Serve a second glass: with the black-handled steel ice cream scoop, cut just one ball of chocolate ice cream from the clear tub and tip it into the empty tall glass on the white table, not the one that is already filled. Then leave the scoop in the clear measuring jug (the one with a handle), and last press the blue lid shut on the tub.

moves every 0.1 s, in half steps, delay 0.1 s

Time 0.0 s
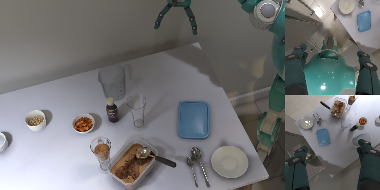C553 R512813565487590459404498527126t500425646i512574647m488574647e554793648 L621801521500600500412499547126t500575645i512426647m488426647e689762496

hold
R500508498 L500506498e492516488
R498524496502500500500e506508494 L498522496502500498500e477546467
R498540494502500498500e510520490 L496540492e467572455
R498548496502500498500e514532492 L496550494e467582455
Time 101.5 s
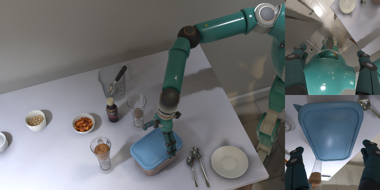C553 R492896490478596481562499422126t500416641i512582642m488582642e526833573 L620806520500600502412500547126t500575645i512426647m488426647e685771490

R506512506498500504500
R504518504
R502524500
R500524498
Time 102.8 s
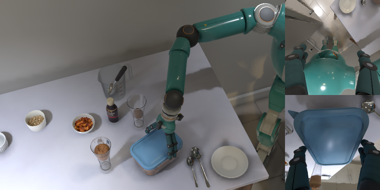C553 R493901491475595480562500422126t500423645i512578644m488576646e525835575 L620806520500600502412500547126t500575645i512426647m488426647e685771490

Rt500497498i500499500m500499500
Rt500506502i500494502m500493503
Rt500516505i500487504m500486505
Rt500524507i500482506m500480506
hold
Rt500527507i500478506m500476504
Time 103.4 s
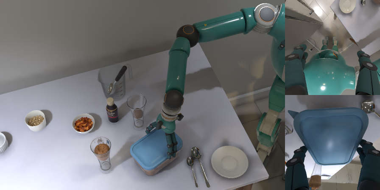C553 R493901491475595480562500422126t500424645i512575645m488573646e525835575 L620806520500600502412500547126t500575645i512426647m488426647e685771490

Rm500477504
hold
Rt500527507i500477506m500485503
Ri500476506m500489502
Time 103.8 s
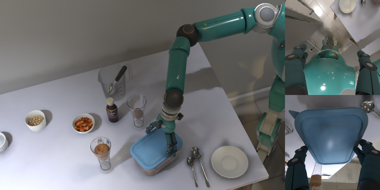C553 R493900491475595479562499421126t500426645i512575646m488565648e525835576 L620806520500600502412500547126t500575645i512426647m488426647e685771490

R500504498502500502500
R502496498
R500494498
R500494498
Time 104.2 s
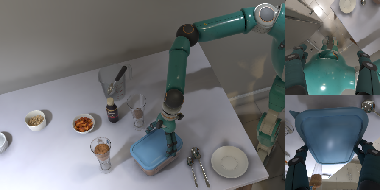C553 R493900492474594480562500421126t500426646i512575646m488565648e525834576 L620806520500600502412500547126t500575645i512426647m488426647e685771490

hold
hold
R492502492498496500500
R480512490500494498500t500520503i500480504m500487502
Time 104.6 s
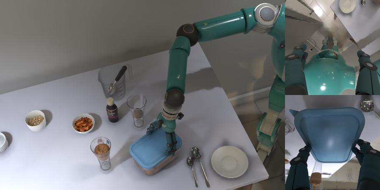C553 R493898491473594480562501422114t500433649i512570647m488560649e525834576 L620806521500600502412500547126t500575645i512426647m488426647e685771490

R476514487500492498500
R474512485498492498500
R474512485498492496500
R474510483498492496500
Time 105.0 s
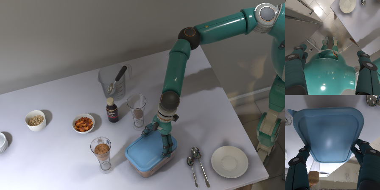C553 R488899488474594479566502425114t500432648i512568648m488558649e526835572 L621806521500600502412500547126t500575645i512426647m488426647e685771490

R476510483498492496500
R474510483498492496500
R474510485498490498500
R476510485496490498500
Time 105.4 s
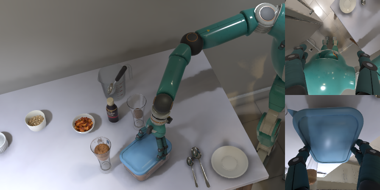C553 R483899485475594478570502429114t500432648i512568648m488558649e528837566 L621806521500600502412500547126t500575645i512426647m488426647e685771490

R474510485496492496500
R474510483498492496500
R476510483498490496500
R478510485498492496500
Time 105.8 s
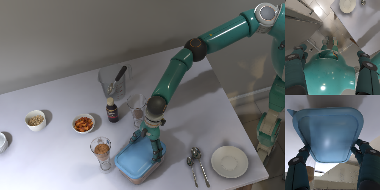C553 R477899482476594477574502433114t500432648i512568648m488558649e531838559 L620806521500600502412500547126t500575645i512426647m488426647e685771490

R486512490498494496500
hold
hold
hold
